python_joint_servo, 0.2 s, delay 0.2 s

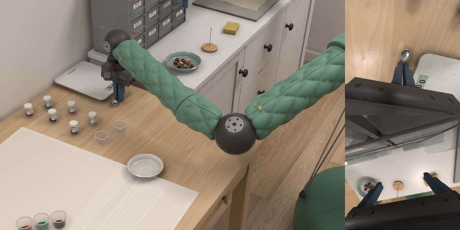R joints 92 14 -82 89 91 -98 75, 775 131 959, 0 0 -100, 0 -100 0, 110. L joints 46 58 -36 89 67 -102 -73, 795 584 764, 0 0 -100, 100 -1 0, 5. Torso joints 530. Camera -172 1881 1856, 41 -70 -58, -85 -52 3
right.servo_j([1.600, 0.250, -1.428, 1.561, 1.590, -1.717, 1.314])
right.gripper.move(0.110)
left.servo_j([0.798, 1.021, -0.635, 1.546, 1.175, -1.778, -1.282])
left.gripper.move(0.005)
torso.move(0.530)

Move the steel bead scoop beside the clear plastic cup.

left.servo_j([0.826, 1.034, -0.621, 1.571, 1.197, -1.825, -1.268])
left.gripper.move(0.000)
